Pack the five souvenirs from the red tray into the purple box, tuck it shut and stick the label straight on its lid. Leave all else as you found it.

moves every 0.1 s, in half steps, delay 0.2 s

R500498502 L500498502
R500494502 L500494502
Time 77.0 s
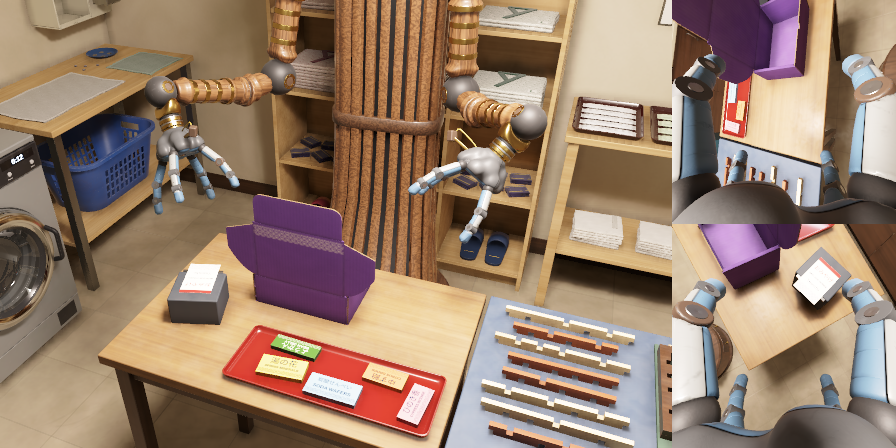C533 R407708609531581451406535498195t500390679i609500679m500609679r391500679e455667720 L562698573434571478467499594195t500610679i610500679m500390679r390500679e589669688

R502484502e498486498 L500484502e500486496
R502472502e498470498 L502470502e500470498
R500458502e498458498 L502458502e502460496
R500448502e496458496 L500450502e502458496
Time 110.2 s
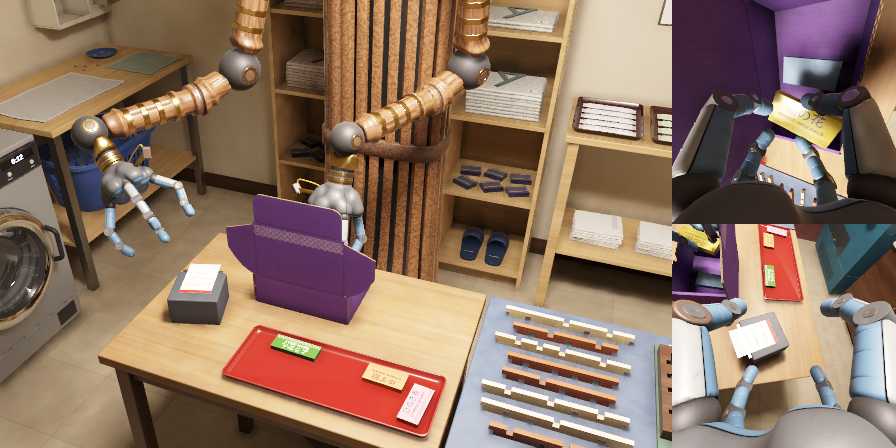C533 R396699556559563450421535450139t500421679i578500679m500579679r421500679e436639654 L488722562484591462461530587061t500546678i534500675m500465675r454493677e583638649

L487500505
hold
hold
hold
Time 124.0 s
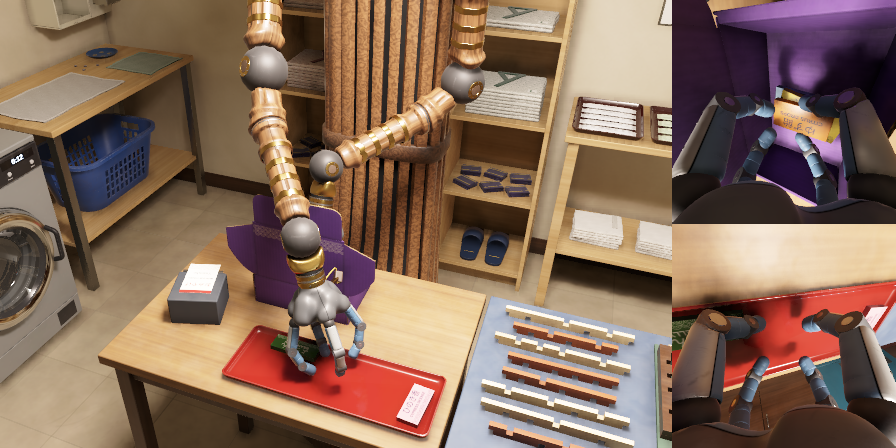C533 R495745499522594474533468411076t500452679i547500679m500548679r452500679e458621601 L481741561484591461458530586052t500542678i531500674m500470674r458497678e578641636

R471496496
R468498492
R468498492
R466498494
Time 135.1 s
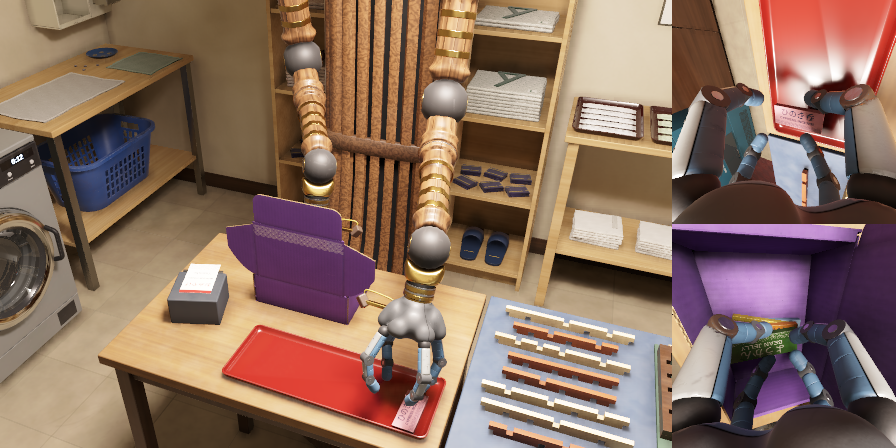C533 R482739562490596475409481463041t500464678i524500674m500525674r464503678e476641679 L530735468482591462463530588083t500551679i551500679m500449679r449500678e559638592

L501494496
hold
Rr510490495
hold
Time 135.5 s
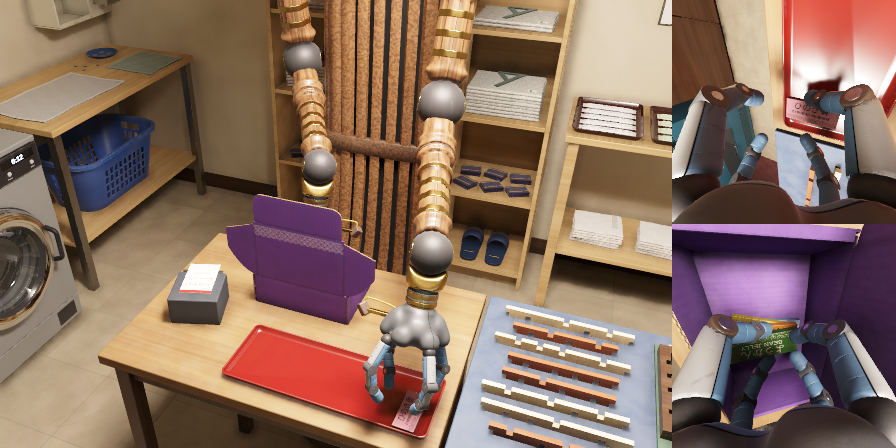C533 R482739562490596475409481463041t500464678i524500674m500525674r464503678e476641679 L530734465483591462461529587083t500551679i551500679m500449679r449500678e558637590

hold
hold
hold
L505498527
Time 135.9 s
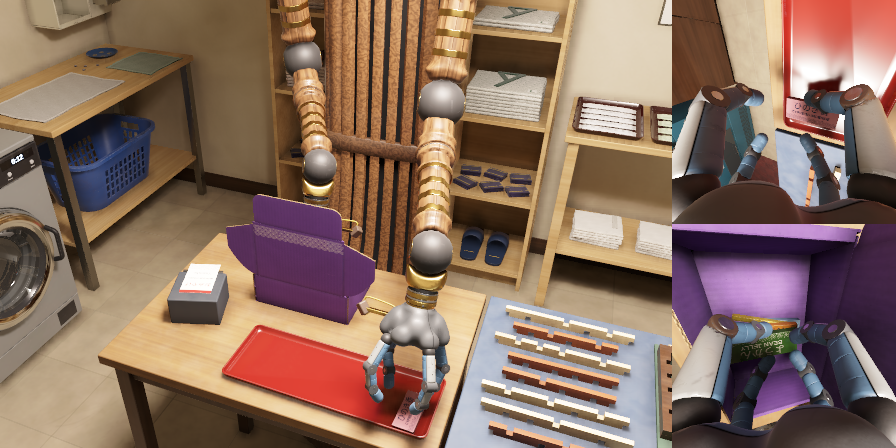C533 R482739562490596475409481463041t500464678i524500674m500525674r463503678e476641679 L530734465483591461461530587083t500551679i551500679m500449679r449500678e558637590

L510502553500502500500
L515510568500504500500
L513516567498504500500
L509532545
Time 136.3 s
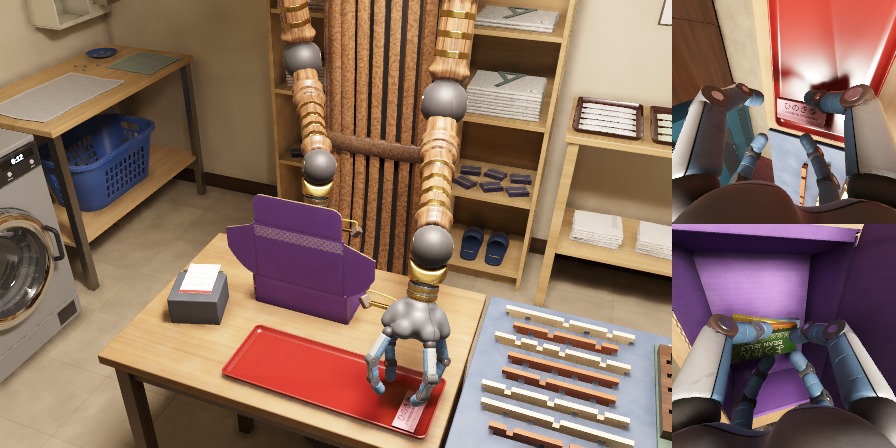C533 R482739562490596475409481463041t500464678i524500674m500525674r463503678e476641679 L532735473482591462462529588083t500551679i551500679m500449679r449500678e562639598

L503542518500502500500
L498540502
L498532498
L497516496
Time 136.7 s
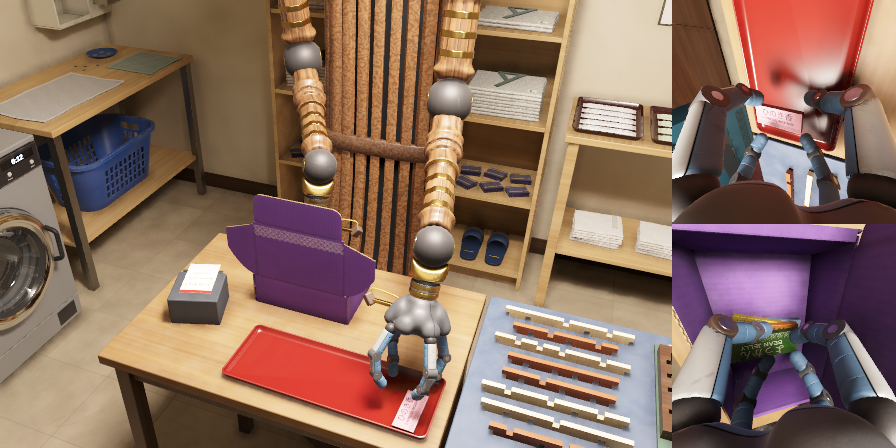C533 R482739562490596475409481463041t500464678i524500674m500525674r463503678e476641679 L533743479482591462464530588083t500551679i551500679m500449679r449500678e564640601

L493500493
L484496501
L473498509
L468498514r500500501
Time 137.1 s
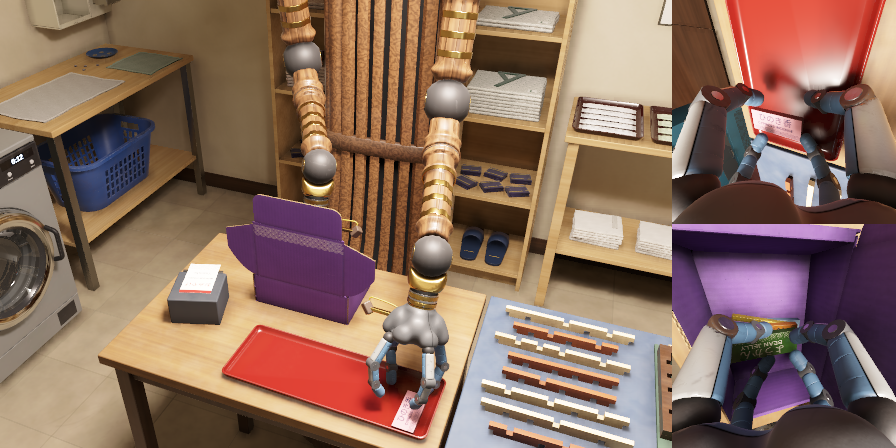C533 R482739562490596475409481463041t500464678i524500674m500525674r463503678e476641679 L532745478482591462463530588083t500551679i551500679m500449679r448500678e563640599

L472494512
L485474507
L499456496500498500500
L514456467500492500500
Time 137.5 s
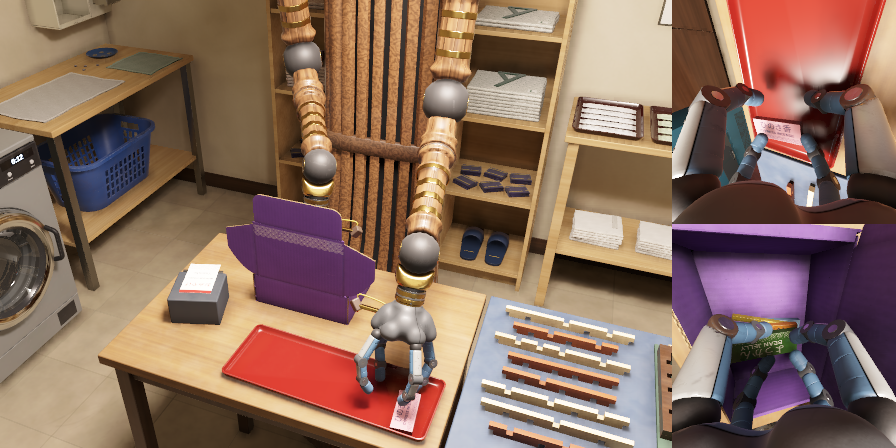C533 R482739562490596475409481463041t500464678i524500674m500525674r463503678e476641679 L526743480482591462463530588083t500551679i551500679m500449679r448500679e563640601

L522466437500486500500
L524474426500482500500e459482439
L521478431500478500500e462480442
L512484459500478500500
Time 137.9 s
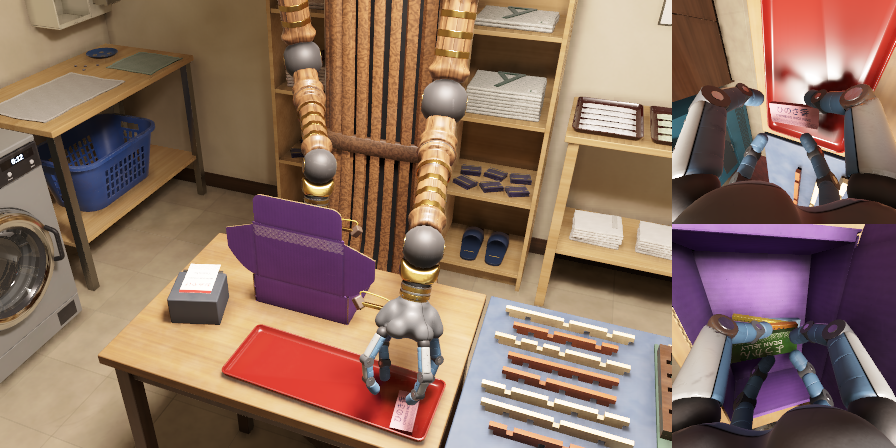C533 R482739563490596474409481463041t500464678i524500674m500525674r463503678e476641679 L530736470484591461457530585083t500551679i551500679m500449679r448500679e561639597

L507490484500480498500
L500496502498488498500
L499496504498494498500
hold
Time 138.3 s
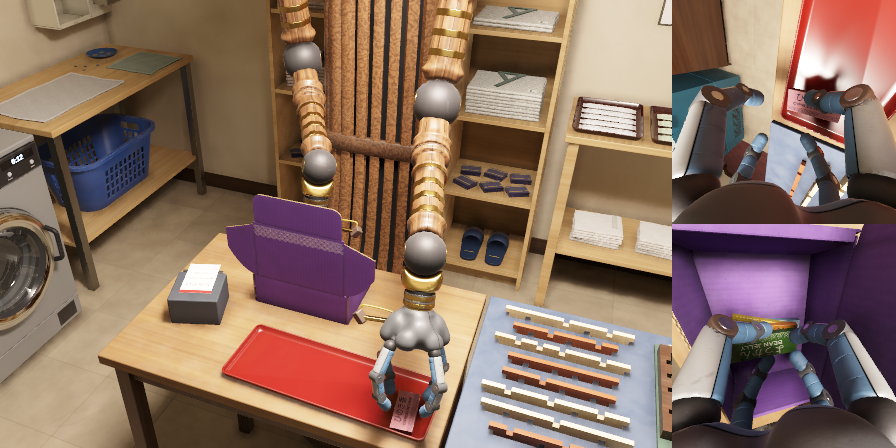C533 R482739562490596475409481463041t500464678i524500674m500525674r463503678e476641679 L532734462491591459444530578083t500551679i551500679m500449679r448500679e555636589

L498498500500500500500
hold
hold
L495526505500510500500
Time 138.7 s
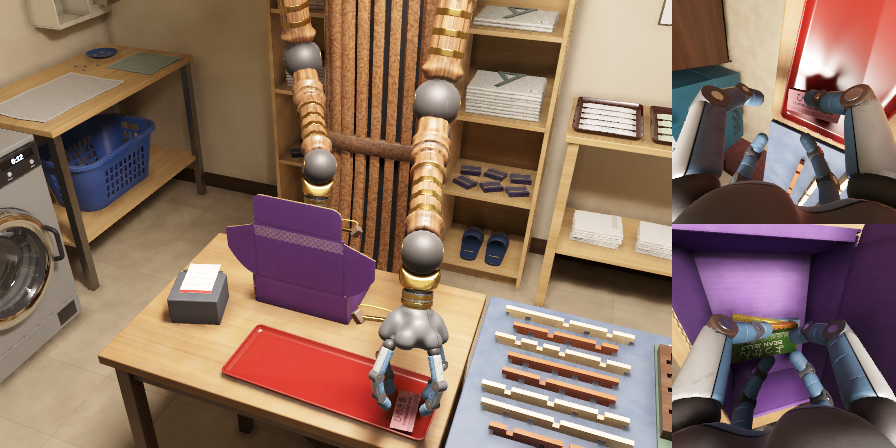C533 R482739562490596475409481463041t500464678i524500674m500525674r463503678e476641679 L532734462491591458444530577083t500551679i551500679m500449679r448500679e555636589

L489554506500516500500
L491556504500512500500
L496542501
L498522502
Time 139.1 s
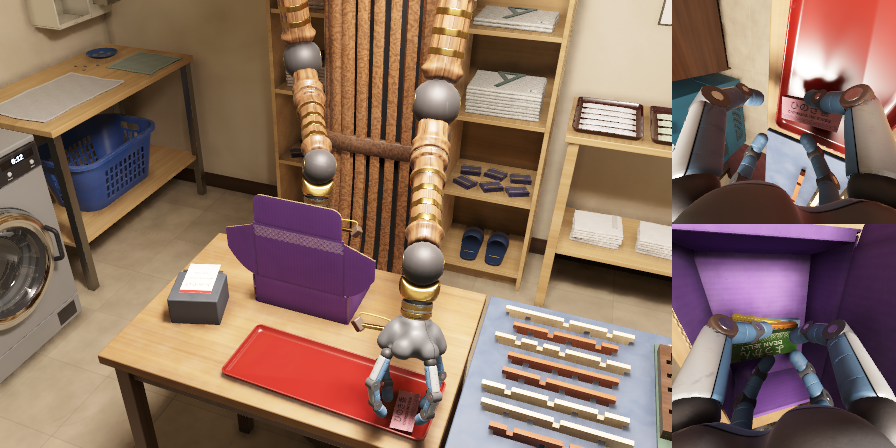C533 R482739562490596475409481463041t500464678i524500674m500525674r463503678e476641679 L531743462488591460450530581083t500551679i551500679m500449679r448500679e554634584

hold
L501500504
Lr500501500
Rt500506498r508496498 Lt500498500i497500500m500503500r503501500
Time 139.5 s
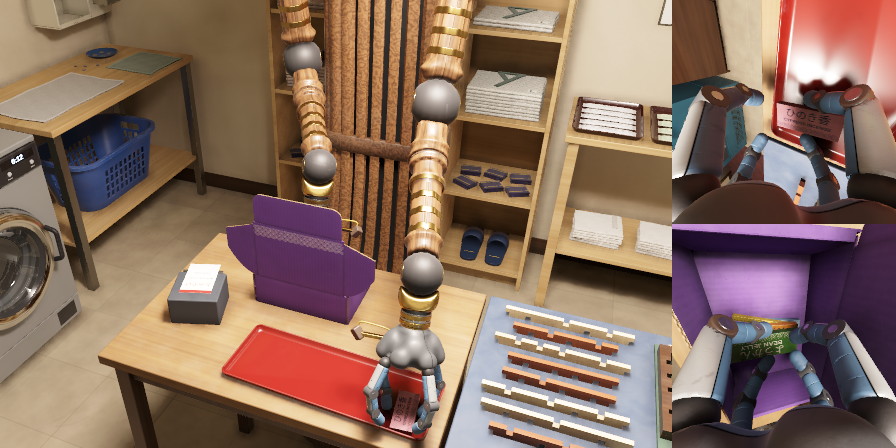C533 R482739562490596475409481463041t500464678i524500674m500525674r463503678e476641679 L530746462488591460450530582082t500550679i551500679m500449679r449500679e553634582

R500498500t500502499r503498499 L501502506t500492500i492500500m500509500r509500500
R500496500t500499500i501500500m500501500r499500500 L502504508t500489500i488500500m500512500r513500500
Rt500498500i502500500m500502500 Lt500489500i488500500m500512500r513500500
R500494502t500498500i503500500m500503500r498499499 L501502506t500499500i496500499m500503499r501501499
Rt500498499i503500500m500503500r498499499 L501502506t500499499i497500498m500503498r506503497
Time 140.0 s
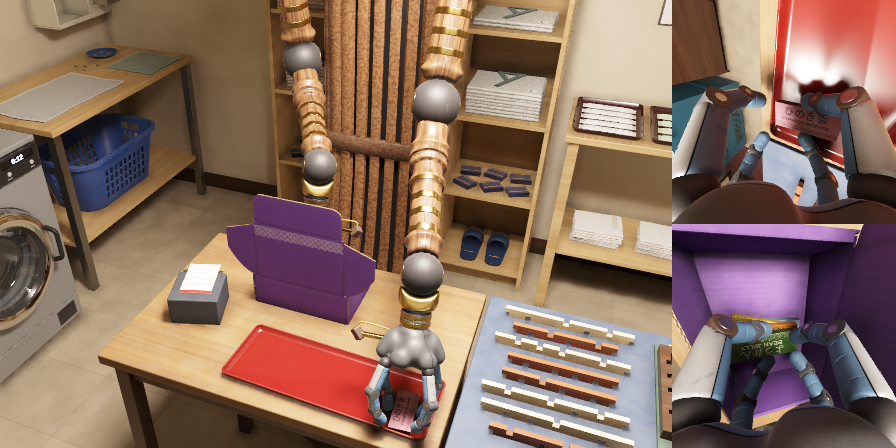C533 R482739562490596475409481463043t500462678i524500674m500525674r461504678e476641679 L531747463488591460450529582065t500542679i543500679m500458679r457499679e554634583

R498490502t500495500i509500502m500509502r494499500 L503504506t500496497i494500496m500507496r511504494
R499462506t500492501i516500504m500515504r491498501 Lt500493497i490500496m500511495r516504494
R500432512500496500500i516500504m500516504r494498501 L503496506r514504495
R491420526500486502500i513500503m500512503r497498501 L501468506t500492498i494500498m500506498r514506496
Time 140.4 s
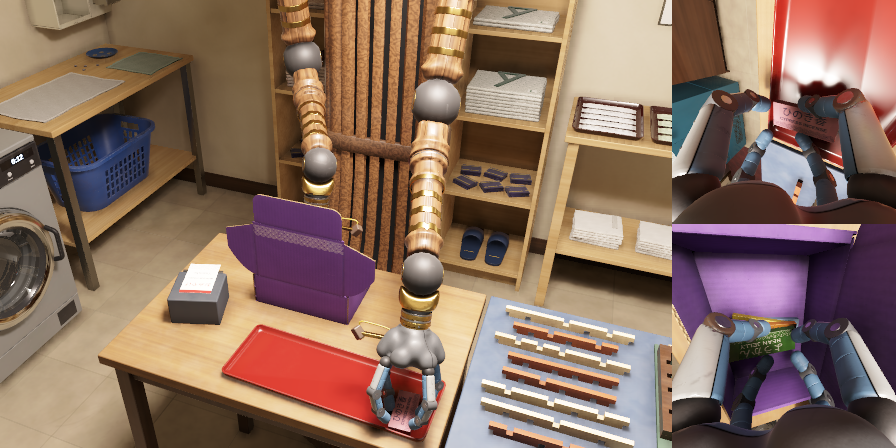C533 R482738562490596474409481463050t500460678i528500674m500529674r459503678e476641680 L531747464488591460450529582058t500540678i538500677m500463677r458497678e554634583

R479422537498474502500m500507502 L502436508r511508496
R470432545498466502500i504500501m500504501r500499500 L508422531t500491497r510509497
R464446546498464502500 L517428558500502502500
R462452544498462502500i502500501 L526448581502502502500r509510497
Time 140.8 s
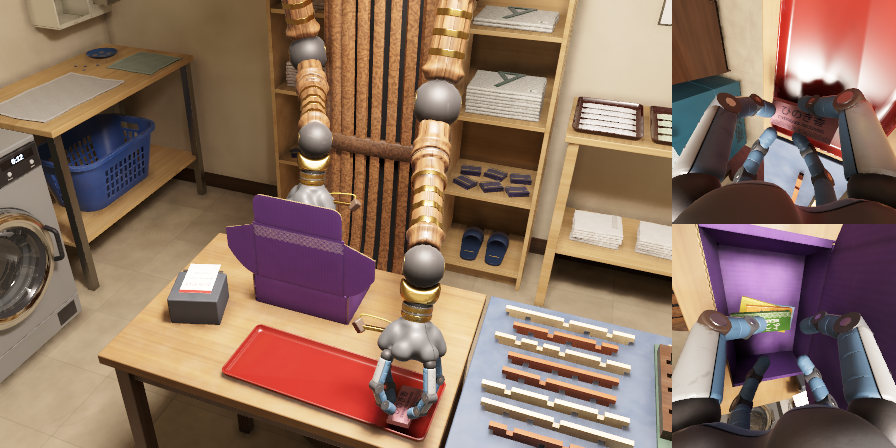C533 R480722567492596473414480454072t500453679i545500678m500544678r453501679e480639689 L531741464488591460450530581049t500540678i529500674m500472673r463495677e556636588

R463452542498462502500m500501500 L529468594502502502500
R463454542500462502500 L528480601503504504500
R465454539498462502500 L526484601503504504500r510511496
R464456534498464502500 L524484601504504501500
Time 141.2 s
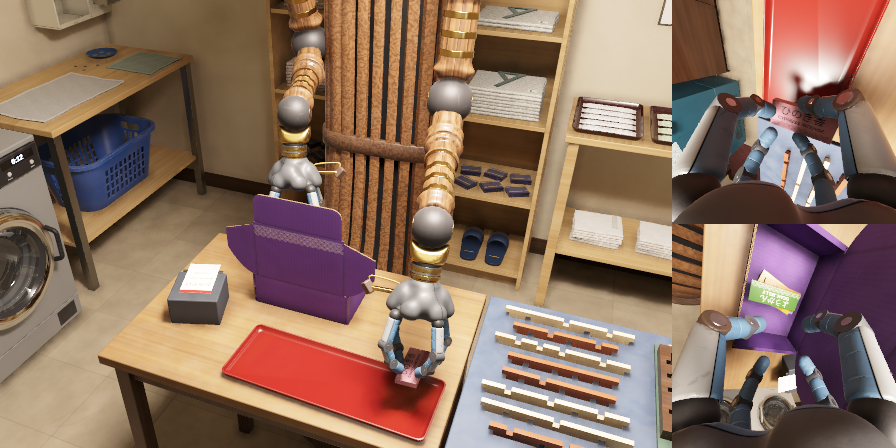C533 R472711576499595470430478432074t500453679i547500679m500546679r453500679e481635701 L536729480487591461451528582048t500540678i529500674m500472673r462495677e567641607

R461460528498464502500 L522482604
R460464522498462502500 L520482604502502502500
R458466516498462502500 L519484606503504504500e576484577
R459470508496464503500 L512484606r510512496
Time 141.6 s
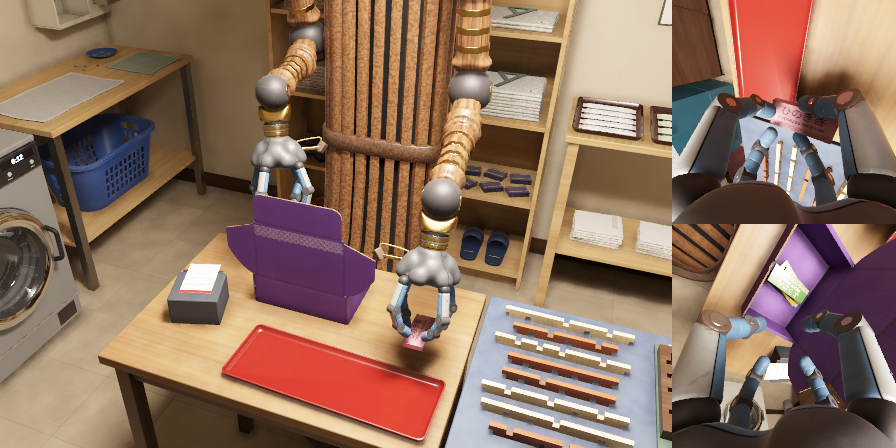C533 R465701583507595469453476415074t500453679i547500679m500547679r453500679e478634707 L541725502485592463453526584048t500540678i529500674m500472673r462496677e583642626

R457474498494464501500 L508484604502504502500
R455480488494464501500 L492486604
R451484479494464503500 L473488601502504502500
R448490465494464503500 L453492593
